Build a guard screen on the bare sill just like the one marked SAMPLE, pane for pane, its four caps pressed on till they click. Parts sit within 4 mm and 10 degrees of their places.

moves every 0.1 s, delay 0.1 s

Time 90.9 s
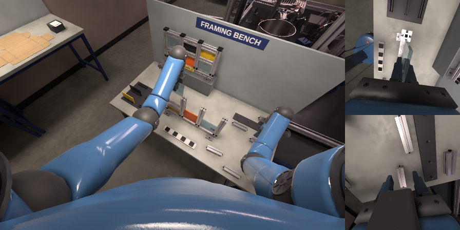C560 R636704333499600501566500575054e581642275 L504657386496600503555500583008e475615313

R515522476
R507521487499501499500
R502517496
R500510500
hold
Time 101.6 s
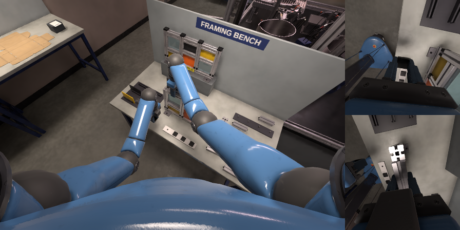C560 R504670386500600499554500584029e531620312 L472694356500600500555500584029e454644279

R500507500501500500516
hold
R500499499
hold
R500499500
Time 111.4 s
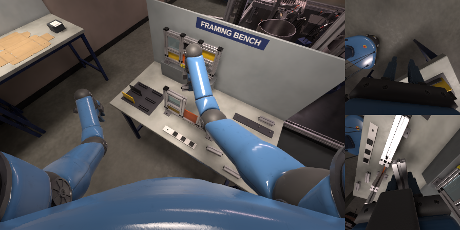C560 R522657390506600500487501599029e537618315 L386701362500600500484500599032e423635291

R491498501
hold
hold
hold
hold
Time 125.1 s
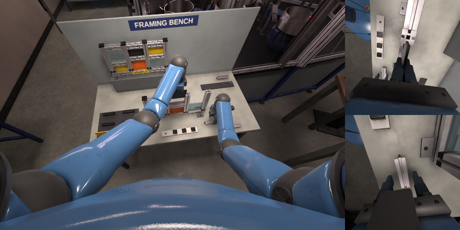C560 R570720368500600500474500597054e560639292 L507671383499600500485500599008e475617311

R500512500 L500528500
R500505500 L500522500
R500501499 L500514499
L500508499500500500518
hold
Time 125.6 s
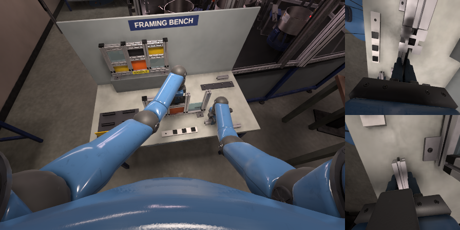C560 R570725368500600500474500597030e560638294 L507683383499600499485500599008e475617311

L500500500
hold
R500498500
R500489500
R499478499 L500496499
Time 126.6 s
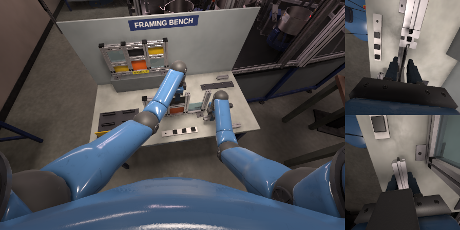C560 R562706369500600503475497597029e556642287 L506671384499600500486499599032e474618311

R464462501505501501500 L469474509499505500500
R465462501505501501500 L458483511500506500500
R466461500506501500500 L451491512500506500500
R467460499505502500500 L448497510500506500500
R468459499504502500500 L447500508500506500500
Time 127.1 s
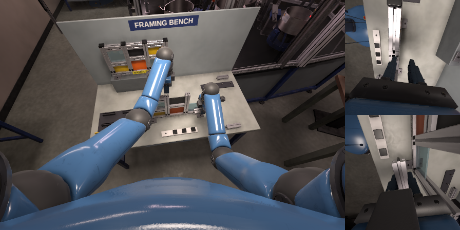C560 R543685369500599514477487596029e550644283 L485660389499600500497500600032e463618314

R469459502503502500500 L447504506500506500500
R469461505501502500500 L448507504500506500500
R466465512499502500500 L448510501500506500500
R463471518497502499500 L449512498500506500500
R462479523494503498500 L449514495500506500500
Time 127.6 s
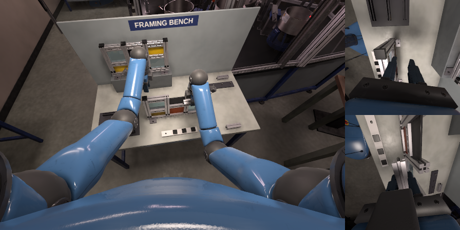C560 R524664373502599516481484597029e541637295 L456664391500600500509500600032e449622313

R463486524492503498500 L450516491500506501500
R469491520491502499500 L452517487500506501500
R477496515492501499500 L454518482500506500500
R488504508 L456519478500506500500
R496511501499500500500 L458519476500506500500
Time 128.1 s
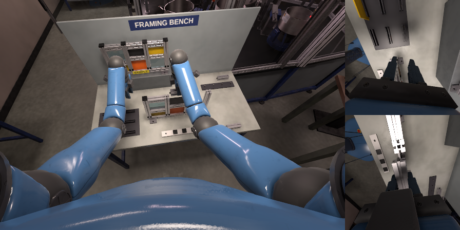C560 R508659383506600501485500599029e531621310 L429674384500600500520500598032e438629304

R500509498 L459520474500505501500
R501503499 L460521472500505501500
L461523472500506500500
L461524474500506500500
L459524475500506500500
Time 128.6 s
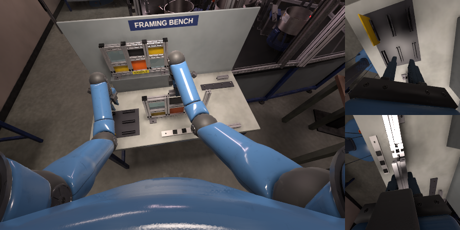C560 R507662383506600501485500599029e531622310 L406686369500600500531500595032e430636293

L459524477500506500500
L460523480500505501500
L463520483500505501500
L472515488500504500500
L482510493500502500500
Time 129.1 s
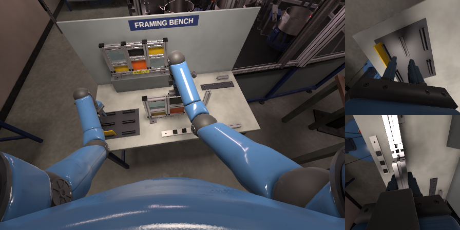C560 R507662383506600501485500599029e531622310 L385699358500600499541500591032e422637288

L491504496
hold
hold
hold
hold
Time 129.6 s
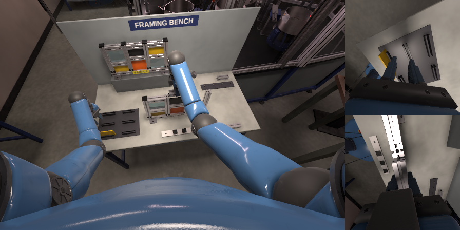C560 R507662383506600501485500599029e531622310 L381700357500600500542500591032e421637288

R500501500
R501504500
R501505499 L500500500
R500504499
R498503499
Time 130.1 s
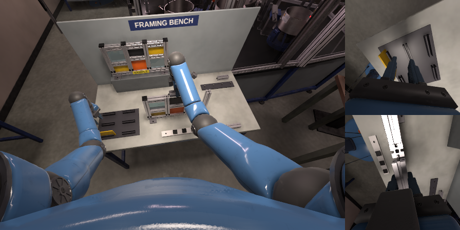C560 R508664383506600501485500599029e531622309 L381701357500600499542500591032e421637288

R497502499500500501500
R498502499500500502500
R500504500500500502500
R501506500500500503500
R502507500500501504500
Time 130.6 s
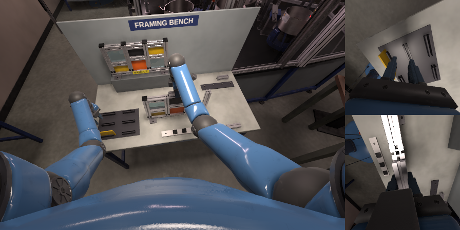C560 R507666383503600500485500599029e532623309 L381701357500600499542500591032e421637288

hold
R501501500500500501500
hold
R500499499
hold
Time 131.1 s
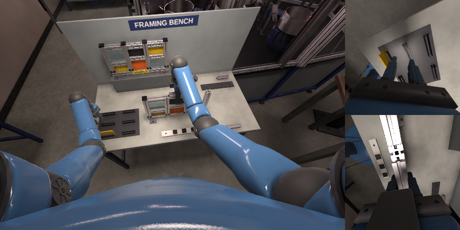C560 R507668383500600500485500599029e533624309 L381701357500600499542500591032e421637288

R500500500
R500505500
R500509500
R500509500
R500507499500500500516
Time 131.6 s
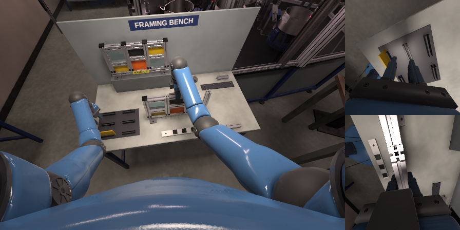C560 R507671383500600500485500599029e533624308 L381701357500600499542500591032e421637288

hold
R500499500
R500498500
hold
hold
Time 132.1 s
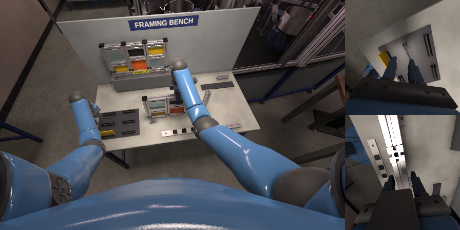C560 R507672383500600500485500599045e533624308 L381701357500600500542500591032e421637288

R500498500500500500509
R500488500
R502477499
R509477496502502500500
R519483494503504499500
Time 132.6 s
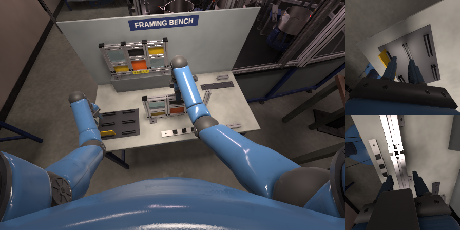C560 R509664383500600502487498599054e534625308 L381701357500600499542500591032e422637288

R533492490504506499500
R545499486505507500500
R551506484505508500500
R552510484504508500500
R551512484502507500500
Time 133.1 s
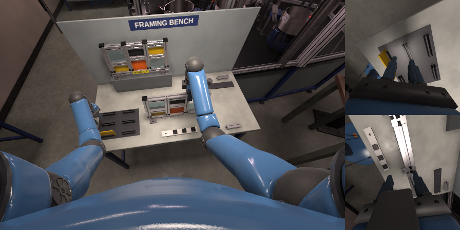C560 R530664377501599510498490599054e545636297 L381701357500600499542500591032e421637288

R550514484501507500500
R549516484501507500500
R548516484500507500500
R549517484499507500500
R549518484499507500500
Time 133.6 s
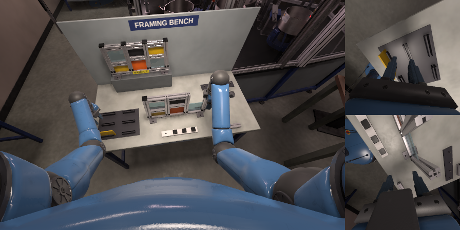C560 R558672368501599512512488599054e556643285 L381701357500600500542500591032e422637288

R548519484499506501500
R548520485498506501500
R547522485497506500500
R546522485497506500500
R546523485497506500500
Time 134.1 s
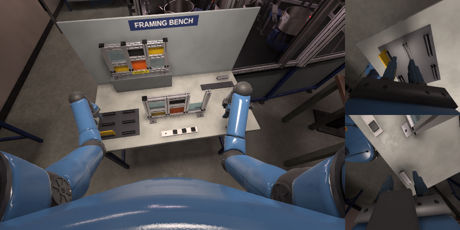C560 R584684359501600508524492597054e564644280 L381701357500600500542500591032e421637288

R546525486498505500500
R546526487498505500500
R545527488497505500500
R544528489497505500500
R544528490498505499500
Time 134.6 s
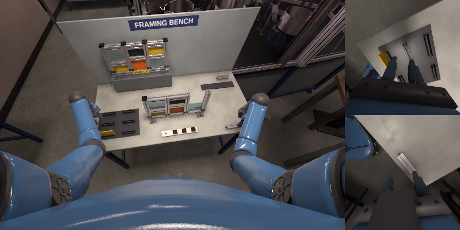C560 R610699352500600502534498594054e573642281 L381700357500600500542500591032e421637288

R543527491499504499500
R539524491499504500500
R530517493
R519510496500501499500
R509504498500501499500
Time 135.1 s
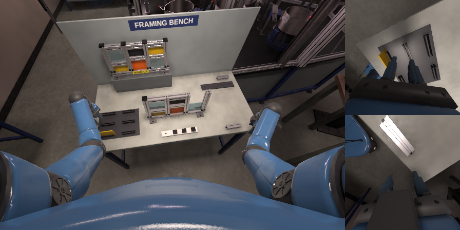C560 R630711347499600500540500592054e583638285 L381700357500600500542500591032e421637288

R502501499
hold
hold
hold
B502496503
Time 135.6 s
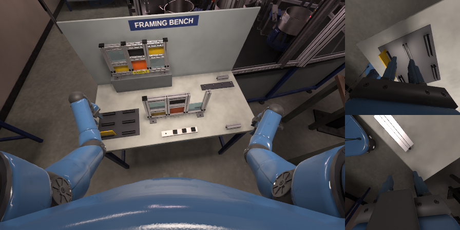C560 R631712347500600500541500591054e584637285 L381701357500600499542500591032e422637288

B507490510
R501500501 B512482518
B516476525
B520469531
B524464537
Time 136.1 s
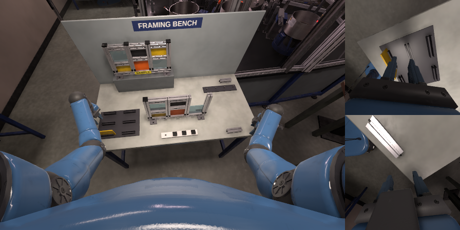C560 R632712347500600500541500591054e585638288 L381701357500600500542500591032e423637289

B528459542
B531456546
B533453549
B535451552
B536449554
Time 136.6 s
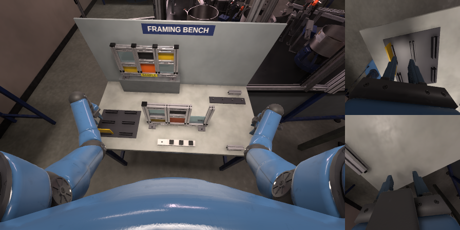C560 R631712347500600500541500591054e585637289 L381700357500600500542500591032e423637289

B535449554
B535450552
B534452550
B532454548
B529457545
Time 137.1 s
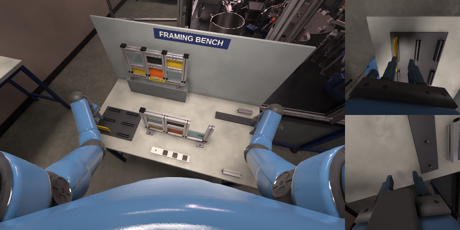C560 R631712347500600500541500591054e584637288 L381700357500600500542500591032e422637289

B526462540
B522468534
B518473528
B513479521
B509486514
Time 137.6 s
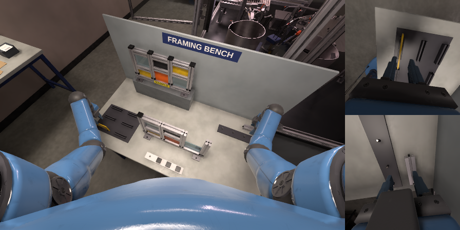C560 R631712347500600500541500591054e583637286 L381700357500600499542501591032e421636288

B504494506
hold
hold
hold
hold
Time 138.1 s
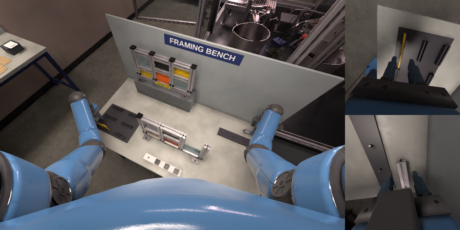C560 R632712347500600500541500591054e584637285 L381701357500600500542500591032e422637289

hold
R508498498 L495497501
R512495495 L490496501
R509500495500501500500 L491503500500501500500
R504507497 L495510499
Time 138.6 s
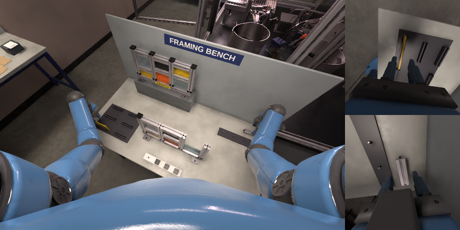C560 R634711346500600500541500591054e585637285 L378700357500600499542500591032e419635289

R501507499 L499508499
L500503500
hold
hold
hold
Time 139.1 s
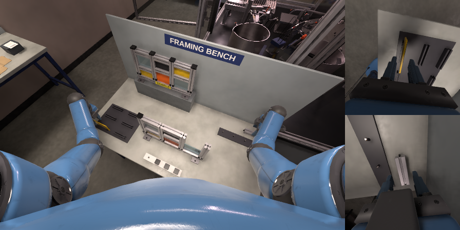C560 R635714345500600500541500591054e586636285 L378703357500600499543501590032e419635290

hold
hold
R499500500 L499500499
hold
hold
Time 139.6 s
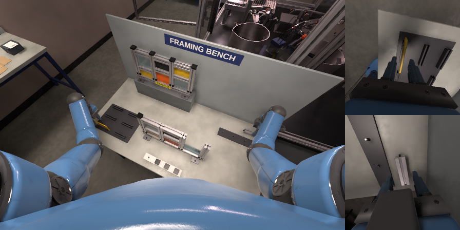C560 R635714346500600500541500591054e586636285 L378703357500600499543500590032e419635290

hold
R500511500 L501509500
R501522501500499500500 L501519500
R501524501 L501526500501499500500
R501520500500500500464 L501529500
R500512500 L500525500
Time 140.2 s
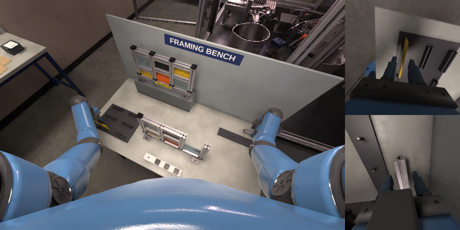C560 R635722346500600500541501591054e589633289 L378712357500600500542500591032e418634291

R500505500 L499517500500500500468
L500509500
L500503500
L500501500
hold
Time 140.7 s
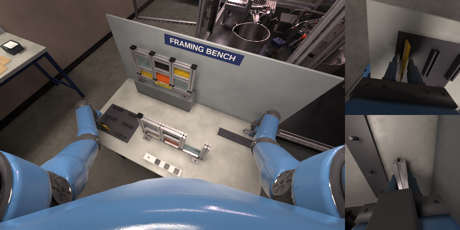C560 R635725346500600500541500591030e589632290 L378719357500600500542500591014e417632293

hold
R500498500
R500489500
R498480500 L500498499
R491481502500499500500 L500489499
